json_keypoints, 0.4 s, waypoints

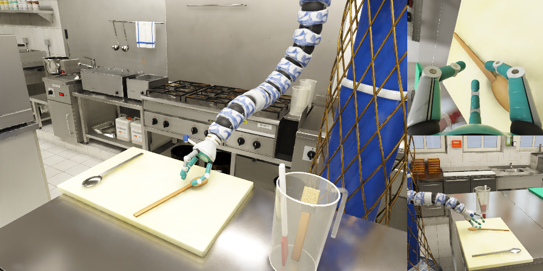R 725 87 76, 68 39 -62, -54 -30 -79, 42, tips 0 -29 146, 25 15 147, -25 15 147. Camera 916 907 585, -27 -89 -38, -96 28 3
{"arm": {"points": [642.5, 39.9, 150.7, 741.1, 95.9, 100.7, 707.9, 77.2, 52.3], "thumb": [0.0, -28.8, 146.3], "index": [25.0, 14.6, 146.5], "middle": [-24.7, 14.6, 146.6]}}

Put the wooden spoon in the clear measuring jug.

{"arm": {"points": [645.5, 41.7, 127.4, 744.0, 97.6, 77.2, 711.0, 79.1, 29.1], "thumb": [0.0, -28.9, 146.3], "index": [24.8, 14.1, 146.5], "middle": [-24.7, 14.6, 146.5]}}
